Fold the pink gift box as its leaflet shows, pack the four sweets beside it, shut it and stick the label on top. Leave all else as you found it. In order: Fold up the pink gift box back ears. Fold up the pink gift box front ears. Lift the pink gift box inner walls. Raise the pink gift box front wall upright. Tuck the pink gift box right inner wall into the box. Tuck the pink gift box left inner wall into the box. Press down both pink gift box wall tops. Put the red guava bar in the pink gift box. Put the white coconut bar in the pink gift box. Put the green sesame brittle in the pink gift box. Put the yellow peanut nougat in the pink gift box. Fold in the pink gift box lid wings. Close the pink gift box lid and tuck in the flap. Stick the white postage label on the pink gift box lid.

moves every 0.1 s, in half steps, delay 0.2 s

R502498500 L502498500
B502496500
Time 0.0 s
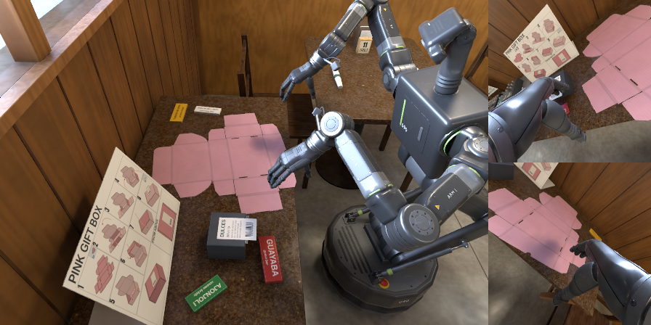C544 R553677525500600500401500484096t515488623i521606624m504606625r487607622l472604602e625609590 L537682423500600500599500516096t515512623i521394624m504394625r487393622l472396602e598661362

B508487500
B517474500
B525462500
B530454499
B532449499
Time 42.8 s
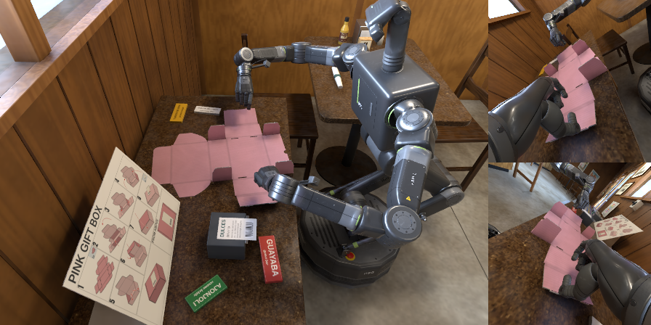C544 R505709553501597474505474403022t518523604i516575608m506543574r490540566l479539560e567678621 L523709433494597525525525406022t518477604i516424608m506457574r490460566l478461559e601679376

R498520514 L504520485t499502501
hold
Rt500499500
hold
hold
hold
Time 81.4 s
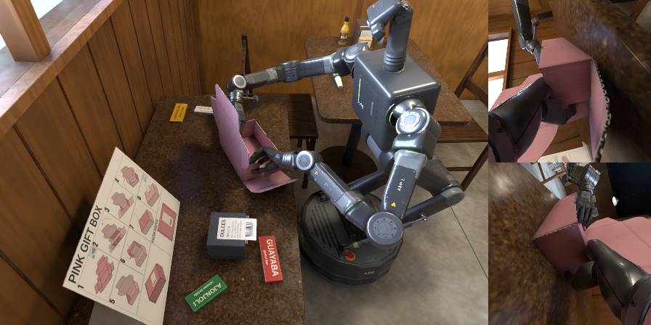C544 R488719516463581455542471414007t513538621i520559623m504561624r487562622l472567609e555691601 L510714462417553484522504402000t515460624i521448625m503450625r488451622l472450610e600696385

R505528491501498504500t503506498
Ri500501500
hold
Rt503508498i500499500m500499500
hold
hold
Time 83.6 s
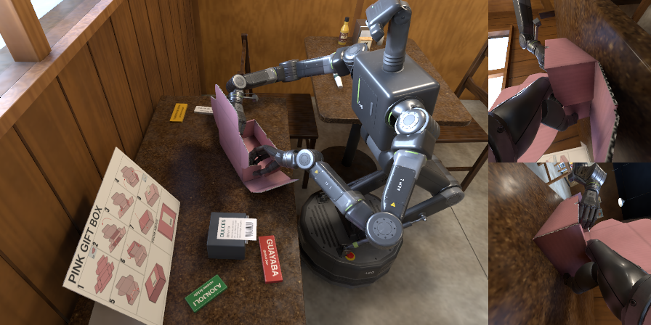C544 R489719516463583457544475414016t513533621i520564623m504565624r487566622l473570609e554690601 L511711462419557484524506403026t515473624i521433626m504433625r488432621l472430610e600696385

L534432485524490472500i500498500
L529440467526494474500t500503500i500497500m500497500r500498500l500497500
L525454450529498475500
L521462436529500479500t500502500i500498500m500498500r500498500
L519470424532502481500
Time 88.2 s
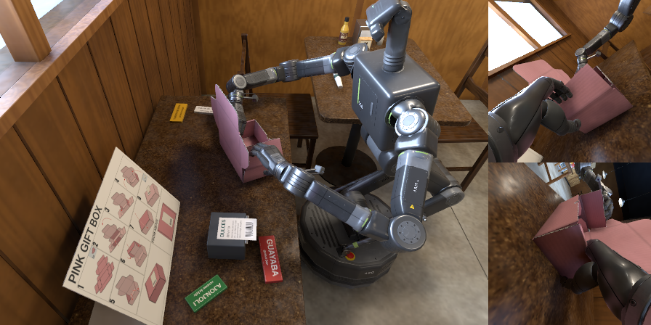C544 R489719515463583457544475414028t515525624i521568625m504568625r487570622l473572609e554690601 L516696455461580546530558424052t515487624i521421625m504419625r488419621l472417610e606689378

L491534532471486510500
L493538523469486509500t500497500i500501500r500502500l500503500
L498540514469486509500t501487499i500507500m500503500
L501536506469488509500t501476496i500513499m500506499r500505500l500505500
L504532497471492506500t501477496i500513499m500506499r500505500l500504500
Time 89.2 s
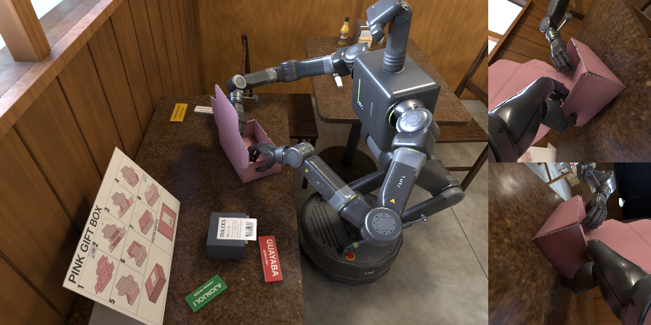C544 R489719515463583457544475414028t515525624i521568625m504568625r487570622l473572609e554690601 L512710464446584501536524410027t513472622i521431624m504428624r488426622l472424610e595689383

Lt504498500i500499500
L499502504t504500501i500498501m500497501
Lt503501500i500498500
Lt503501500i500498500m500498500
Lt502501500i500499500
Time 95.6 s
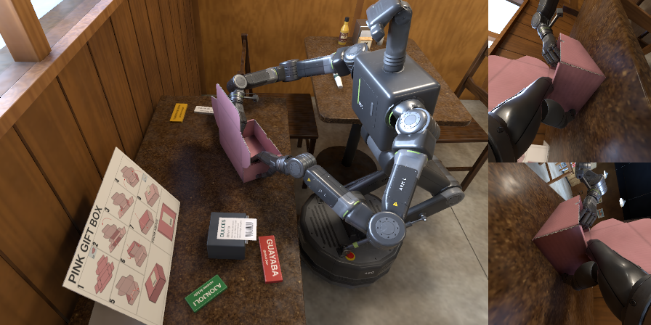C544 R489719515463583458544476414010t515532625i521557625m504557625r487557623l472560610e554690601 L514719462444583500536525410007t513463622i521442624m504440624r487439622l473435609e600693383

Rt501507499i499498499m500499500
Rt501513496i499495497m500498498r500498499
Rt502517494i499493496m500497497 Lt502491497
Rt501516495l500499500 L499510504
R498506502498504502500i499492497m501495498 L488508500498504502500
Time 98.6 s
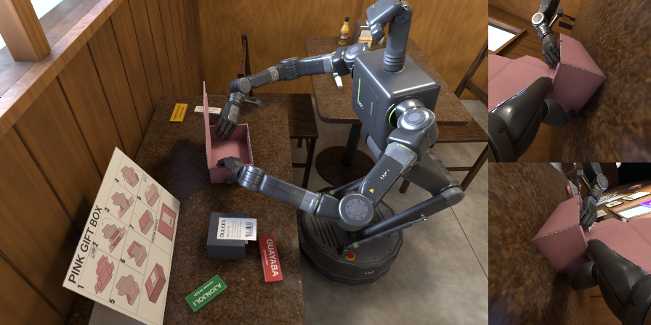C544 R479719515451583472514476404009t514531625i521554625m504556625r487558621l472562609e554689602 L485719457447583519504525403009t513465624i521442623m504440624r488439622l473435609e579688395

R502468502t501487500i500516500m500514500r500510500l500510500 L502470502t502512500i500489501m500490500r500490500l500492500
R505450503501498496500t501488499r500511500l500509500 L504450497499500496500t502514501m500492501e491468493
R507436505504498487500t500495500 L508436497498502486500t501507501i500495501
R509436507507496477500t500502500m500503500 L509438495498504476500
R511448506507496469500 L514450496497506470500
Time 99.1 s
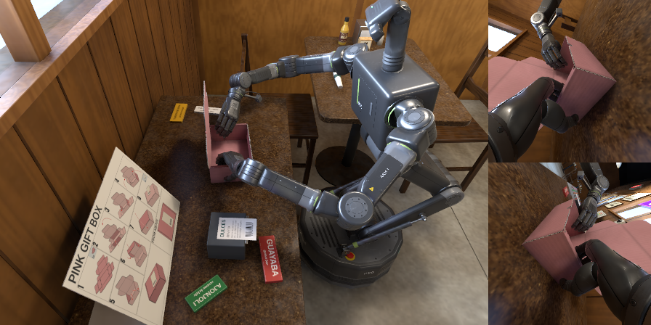C544 R480711516453584472514476404035t515519624i521570625m504569625r487569621l472572609e554686603 L485712457449584518504524403032t515478624i521431625m504430625r488429622l473427609e578685394

R513460506507496467500 L515460494497504466500t500499500
R515468508509496466500 L515466494497504466500
R516476514509496466500 L517476489499504466500
R517484516509496466500 L518484487499504464500
R515496518507496469500 L520494483499502466500
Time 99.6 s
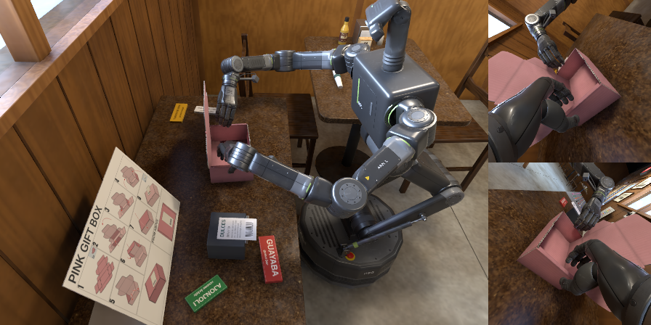C544 R484700518479595478511480403034t515522624i521571625m504571625r487571621l472573609e547677599 L490701456475595518506520402033t515478624i521430625m504430625r488428622l473426609e571674396

R513504520508498471500 L518504483497502470500
R510516513e493496493 L512518488497500482500
R505524505501500494500e500502498 L506524497499500494500
R502526502 L504526499
R502526500 L502530500i500499500m500499500
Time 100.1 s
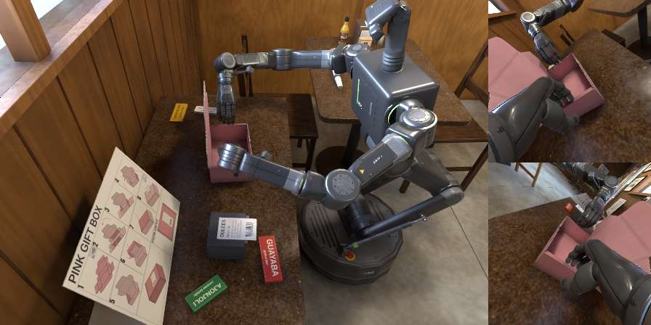C544 R487702522501598483509483402034t515522624i521571625m504571625r487571621l472573609e544674596 L494702452498598517510517402033t515478624i521430625m504430625r488428622l473426609e567670401

R502530500 L502536500
R500532500i501500500 L502540500i500499501
R500532498m500500502 L500540500
Rm500501503 L500538502m501499502
R500530500i500500501m500501504 L501538504m501498502
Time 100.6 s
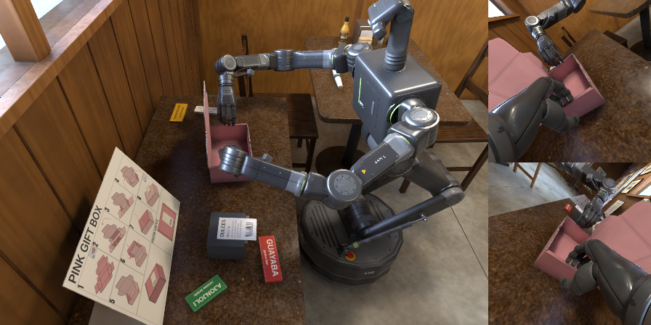C544 R488703521500598480509480402033t515522624i521571625m504570623r487571621l472573609e544675596 L494703453497598520510520403033t515478624i521430624m504430624r488428622l473426609e567672401

R500524500m500502505 L501532504i500498502
R500498502m500503505 L500506502e498490498
R501472504m501505506 L500480500m500497502e495478497
R500470502 L500476502i501497501m500497502
Rm500501500 L504478501m500499501
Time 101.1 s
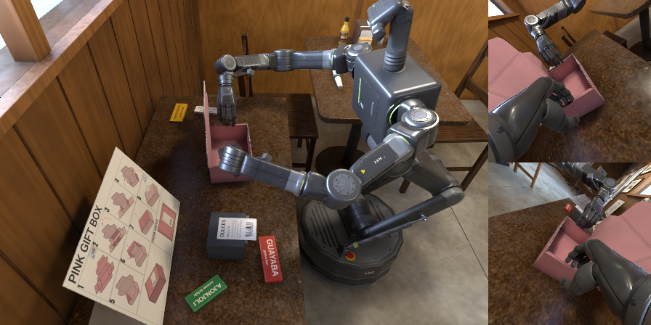C544 R488702521501598481509481402033t515522624i521571626m504569625r487571621l472573609e544675595 L494702453498598519510519402033t515478624i521430626m504429625r488428622l473426609e567671401

Rm500498497 Li500501499m500501499
hold
R502498500
hold
hold
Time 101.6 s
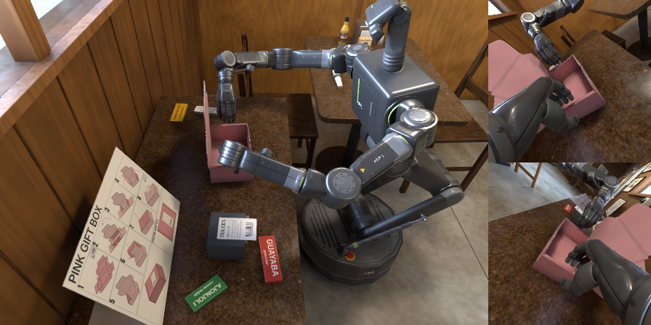C544 R488699522501598482509482402034t515522624i521571626m504571625r487571621l472573609e544673596 L494699453498599517509517402034t515478624i521429625m504429625r488428622l473426609e567669400

hold
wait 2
R502500502
hold
hold
R502500500
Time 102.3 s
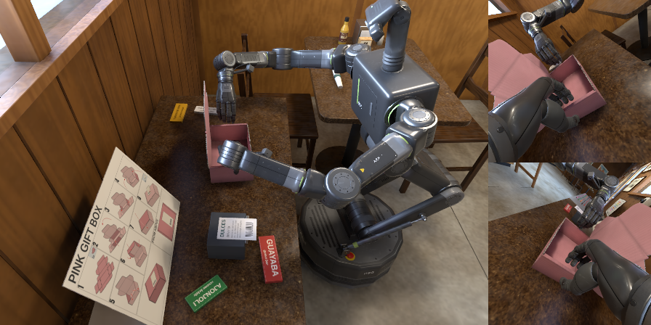C544 R488699522501598482509482402034t515522624i521571626m504571625r487571621l472573609e544673596 L494699453498599517509517402034t515478624i521429625m504429625r488428622l473426609e567669400

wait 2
R506484529502500500500 L525480488500486498500t500502500i500497500m500498500r500497500l499497500
R514470563502498500500 L549462478498472498500t500503500m500497500
R515466587 L564456470496464499500t500505500i500495500m500495500r500495500l500495500
R514474593 L567464474498464498500t500503500i500498500m500498500r500498500l500498500
R513482597e529486546 L563476472498464498500t500506500i500495500m500495500r500495500l500495500
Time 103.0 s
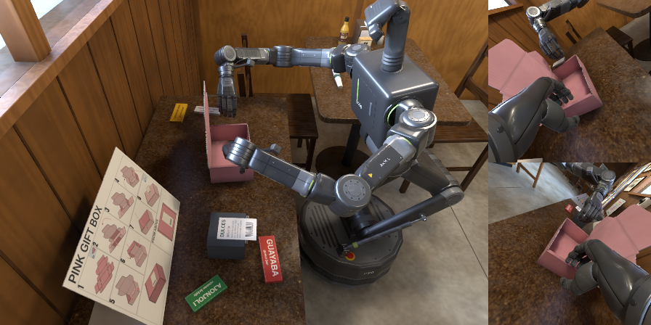C544 R489696530501599483510483402034t515522624i521571626m505571625r487571621l472573609e545672599 L500695450497599515522516404038t515479624i521427625m504427625r488426622l472424609e572668394

R513482589e529484544 L559484473498466498500t500502500i500498500m500498500r500498500l500498500
R511488557500502500500 L557490473498466498500t500506500i500494500m500494500r500494500l500495500e568482453
R505494519 L557494473498468498500t500502500i500498500m500498500r500498500l500498500
L557498473498468498500t500507500i500493500m500493500r500493500l500493500
L557504473497468496500t500502500i500498500m500498500r500499500l500498500
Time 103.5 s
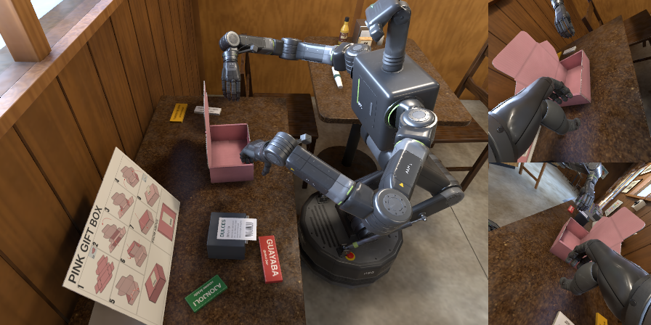C544 R492692550501598482509482402034t515522624i521571626m505571625r487571621l472573609e553669611 L515690443494599511551513415050t515486624i521421625m504420625r488420622l473418609e591665378

L555504474497468496500t500507500i500493500m500494500r500494500l500494500
L557504473497470496500t500502500i500498500m500499500r500499500l500499500
L559504473498470498500t500507500i500493500m500493500r500493500l500495499
L557504473498470498500r500494500l500496499
L536502482
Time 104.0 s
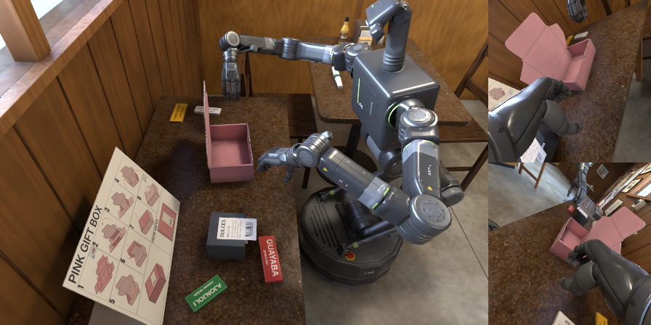C544 R492692550501598483509483402034t515522624i521571626m505571625r487571621l472573609e553668611 L530691436493600507573510433062t515492624i521414625m504415625r487414622l472412609e609662370

L513500494500494498500
hold
hold
B501500500
B509500496
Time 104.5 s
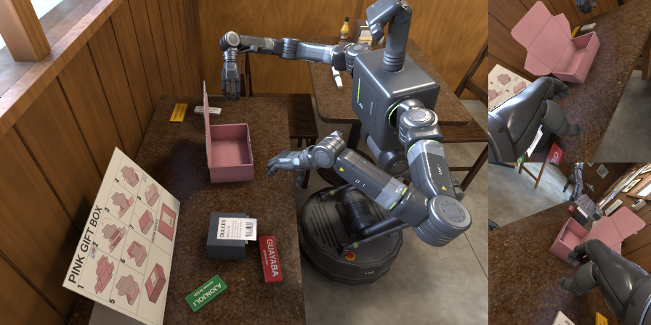C544 R491692550501599483509483402034t515522624i521571626m505571625r487571621l472573609e553668611 L535692433494600505581508441072t515496624i521410625m504410625r487409622l472407608e618660367

B523501489
B537502482
B543502480
B541501481
B530501486
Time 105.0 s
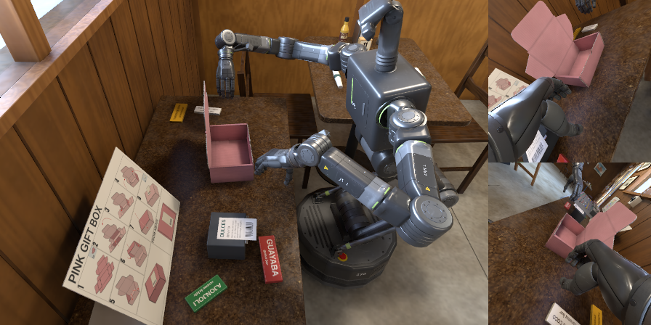C544 R483691553500599483505483402034t515522624i521571626m505571625r487571621l472573609e548668611 L523691434493600506578509438072t515496624i521410625m504410625r487409622l472407608e606660367

hold
hold
hold
hold
hold
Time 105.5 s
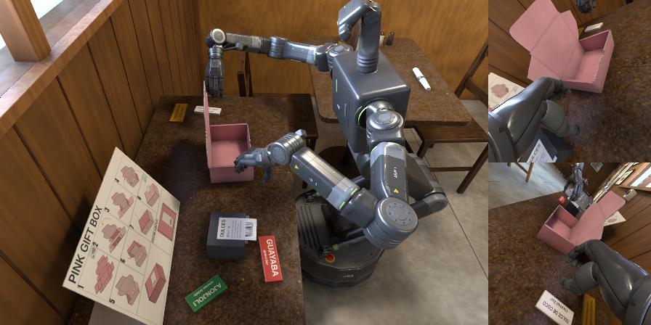C544 R475691556499598483502483402034t515522624i521571626m505571625r487571621l472573609e540668613 L511691436494600506576508436072t515496624i521410625m504410625r487409622l472407608e588660365

hold
hold
hold
hold
hold
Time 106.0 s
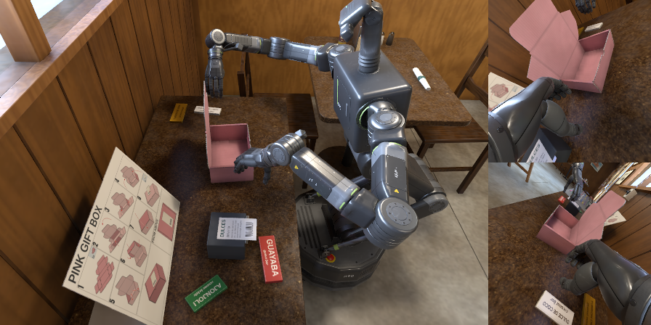C544 R474692556500599483502483402034t515522624i521571626m505571625r487571621l472573609e540668613 L510692436494600506576508436072t515496624i521410625m504410625r487409622l472407608e588660366

hold
E508500
E531500
E561500
E583500
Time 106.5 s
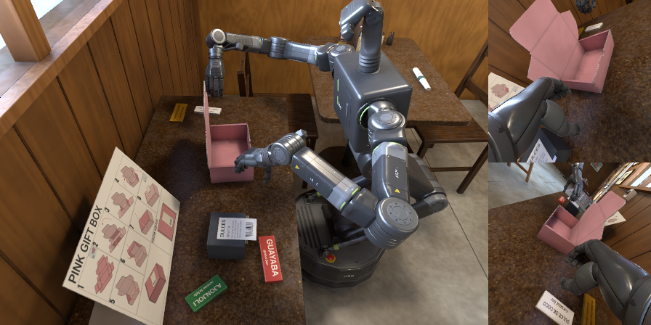C544 R474692556500599483502483402034t515522624i521571626m505571625r487571621l472573609e540668613 L510692436494600506576508436072t515496624i521410625m504410625r487409622l472407608e588660366

E584501
E563501
hold
hold
hold
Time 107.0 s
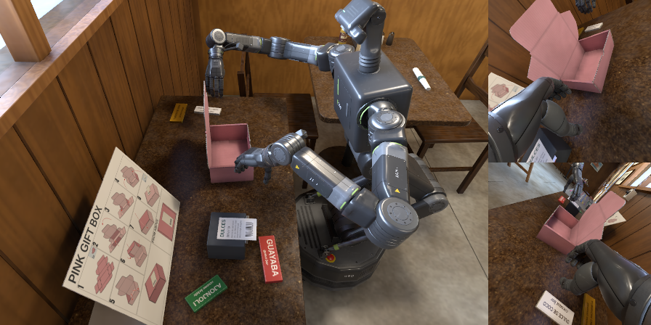C544 R475692556500599483502483402034t515522624i521571626m505571625r487571621l472573609e540668613 L511692436494600506576508436072t515496624i521410625m504410625r487409622l472407608e588660366

hold
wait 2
R492504511502504500500t500499500i500501499m499501500r500501500l500501500 L507494463498488500500r500501500
R482512519504506499500t500498500i500503499m499503500r500503500l500503500 L513492425496476499500i500501500m500501500l500501500
R480516520507508497500t500495500i500505500m500505500r500505500l500505500 L517490403496470499500
R478520518506508499500t500497500i500503500m500503500r500503500l500503500 L516492397496468497500t500499500r500501500
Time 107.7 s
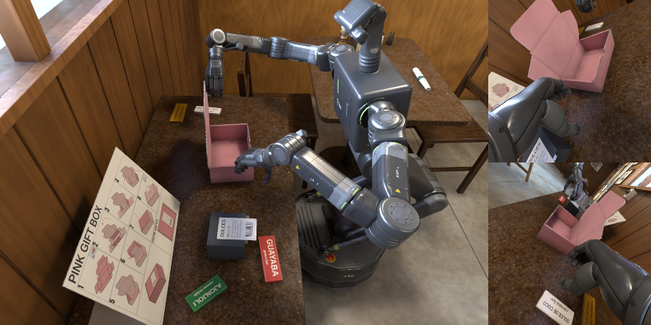C544 R474692557500599483501483401034t515522624i521571626m504571625r487572621l472573609e540668613 L511692434494600505578508438072t515496624i521410625m504410625r487409622l472407608e590659365

R476524518508510500500t500495500i500505500m500505500r500505500l500505500 L517492393496466497500t501495500i500502500m500501500
R474530517508510500500t500498500i500502500m500502500r500502500l500502500 L519494396498466498500t500498500i500501500m500501500l500501501
R470532519510510500500t500494500i500506500m500506500r500506500l500506500 L522496396498466498500t500494500i500503500m500502500r500501500
R467536522510512500500t500498500i500502500m500502500r500502500l500502500 L527502395499464496500t500499500i500499500m499500500r500502500
R465538522510512500500t500494500i500506500m500506500r500506500l500506500 L532510400498466498500t500501500i500501500m500501500
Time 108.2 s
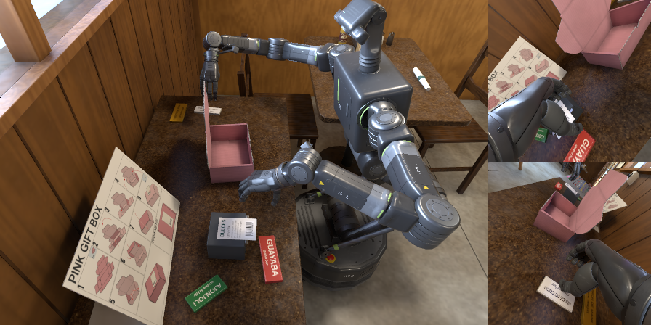C544 R467698562500599489493489401045t515517624i521577625m504577625r487578621l472580609e538669610 L515690407495600501593505463068t515494624i521412625m504411625r487410622l472408608e609654363

R465540524510512500500 L532520402500466498500t500502500m500501500r500502500l500501500
R477526514508508502500t500496500 L530538410500464498500t500501500e547488509
L524556419500464498500t500499500i500501500m500502500l500501500
L511568445500470500500t500495500i500502500m500501500
L498572467500478498500t500499500i500501500
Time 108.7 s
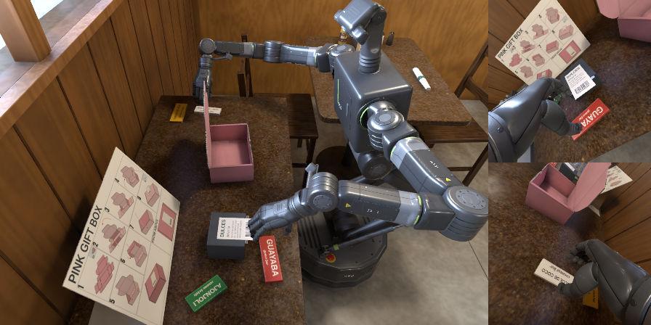C544 R459708567500600498484498401058t515511624i521584625m504584625r487584621l472586609e534670605 L522695381497600500600503494066t515493624i521413625m504412625r488412622l473411609e624649365

R502500502 L494548489500488498500
L496518497t500502500
hold
L502496502498500502500
hold
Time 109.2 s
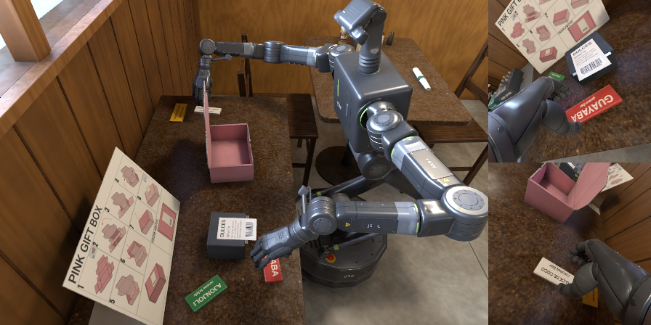C544 R459708567500600498483498401059t515510624i521584625m504584625r487584621l472586609e534670606 L522709372499600501599501511063t515492624i521414625m504413625r488412622l473411609e624649365

L502498502
hold
hold
hold
L502528500500498500500
L502558500
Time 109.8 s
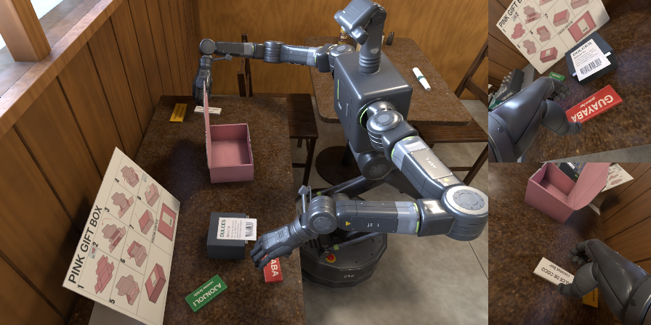C544 R459708567500600498483498401059t515510624i521584625m504584625r487584621l472586609e534670606 L522708372498600500599502511064t515492624i521414625m504413625r488412622l473411609e624649365

L502566502500498500500
L502552502500498500500
L502528502
hold
hold
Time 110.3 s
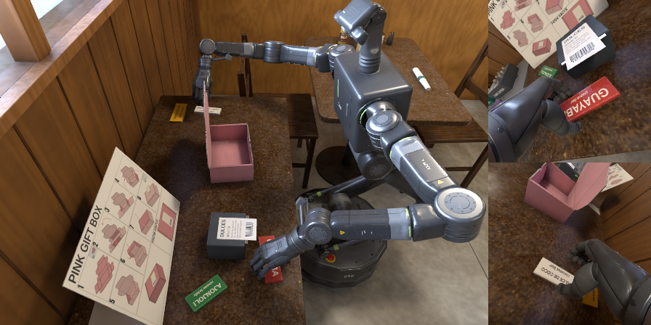C544 R459708567500600498483498401059t515510624i521584625m504584625r487584621l472586609e534670606 L522721372499600500599501513064t515493624i521414625m504413625r488413622l473411609e622650364

Lt501497500i500503500m500503500r500502500l500504500
Lt501491500i500508500m500508500r500508500l500510500
Lt501488500i500512500m500512500r500511500l500513500
Lt501487500i500511500m500511500r500512500l500505500
Li500500499m500505500r500505500l500505500
Lt501498500i500501500m500500499r500506500l500504500
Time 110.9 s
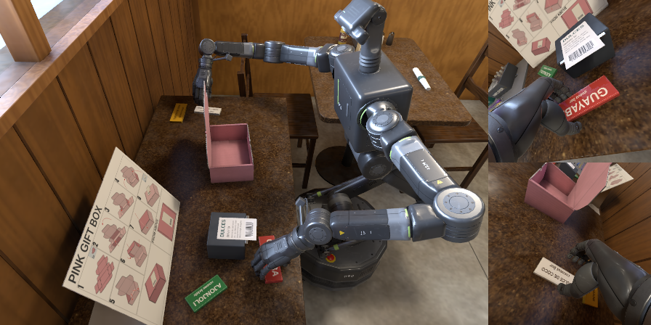C544 R459708567500600498483498401059t515510624i521584625m504584625r487584621l472586609e534670606 L522721372499600500599501513055t514490624i521421626m504420625r488419622l473420609e621650364

Lt501491499i500504499m500501499
Lt501485498i500509499m500503499r500503499
Lt501482498i500509499m500504500r500504499
Lt501481498i500509499m500505500l500502500
Lt501480497m500505499r500503499l500503500
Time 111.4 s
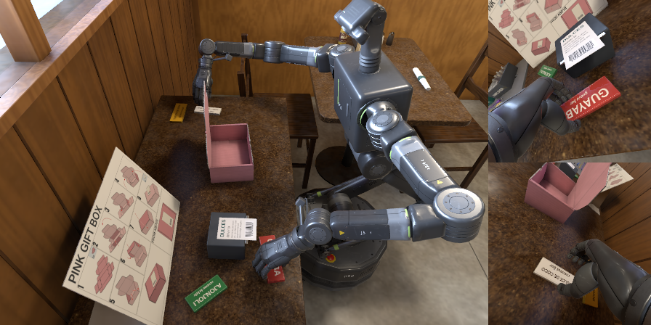C544 R459708567500600498483498401059t515510624i521584625m504584625r487584621l472586609e534670606 L522721372499600500599501513046t515487624i521426625m504426625r487427622l473427609e621650364

Li500509498m500505499l500503500
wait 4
L512470502
L523438507
R502496500 L527406520
L521396537e533492509
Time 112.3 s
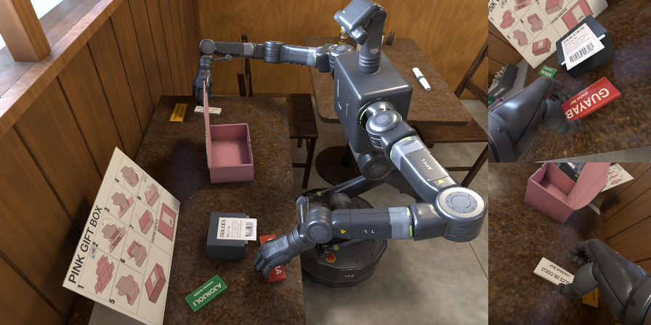C544 R459709567500600498483498401059t515510624i521584625m504584625r487584621l472586609e534670606 L523718373499600500599501513045t515487624i521427625m504427625r487427621l473430609e622649364

L507402558500502500500
L491420576500504500500
L476444591500506500500
L466458601500506500500
L463470607502508500500
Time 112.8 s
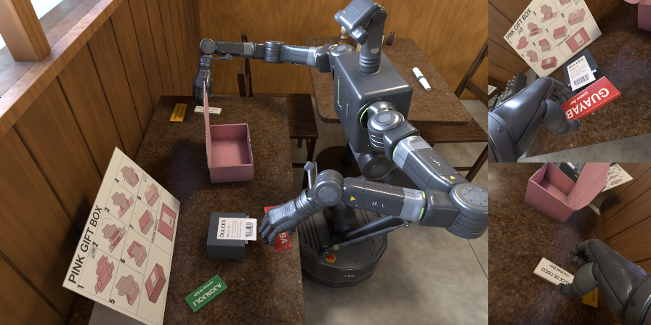C544 R459708567500600498483498401059t515510624i521584625m504584625r487584621l472586609e534670606 L525696386498600499599502511045t515487624i521427625m504427625r487427621l473430609e627648366

L461474606502508500500
L461478604500506500500
L459482606500506500500e371530511
L454486607500506500500
L453490605
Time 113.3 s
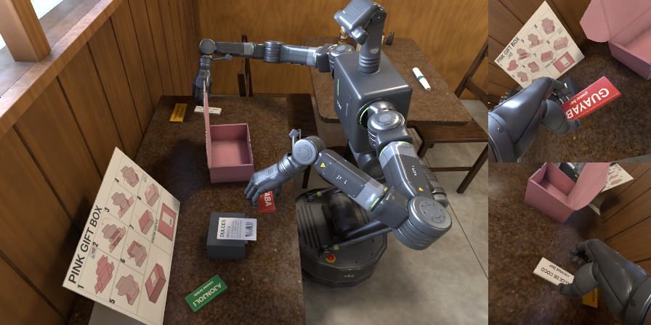C544 R459708567500600498483498401059t515510624i521584625m504584625r487584621l472586609e534670606 L515689413498600500600502506045t515487624i521427625m504427625r487427621l473430609e603656363

L453496603500502500500
L453500605
L451502604e384512563
L453506603e395506569
L453506603
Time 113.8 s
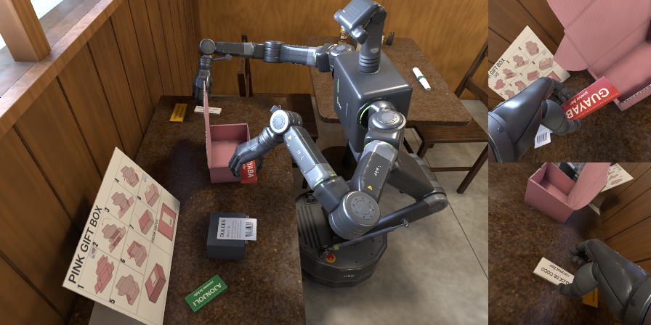C544 R459708567500600498483498401059t515510624i521584625m504584625r487584621l472586609e534670606 L503688440498600500600502503045t515487624i521427625m504427625r487427621l473430609e569662373

L457510604t500480497i499510498m500506498r501502500
L461510604502498500500
L467512604502494500500
L472514600500494502500e437502592
L478514591500494502500e449500584
